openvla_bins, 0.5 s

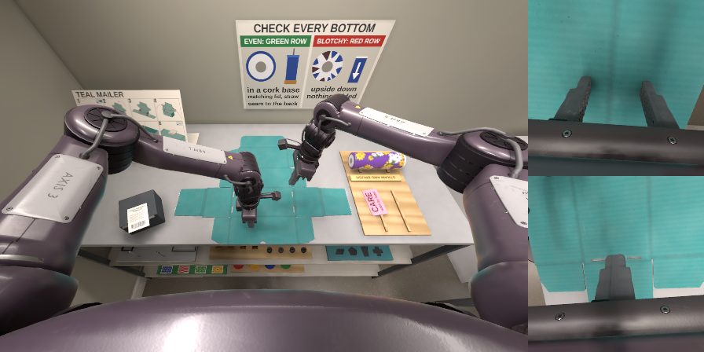R 100 18 702, -26 63 73, 0 -75 66, 0. L -46 151 739, 1 58 82, 0 82 -58, 55. Base. Head 0 54. Camera 706, 0 -58 -82

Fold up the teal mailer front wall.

128 129 127 128 128 128 0 128 153 111 128 128 128 126 128 128 128 128 128
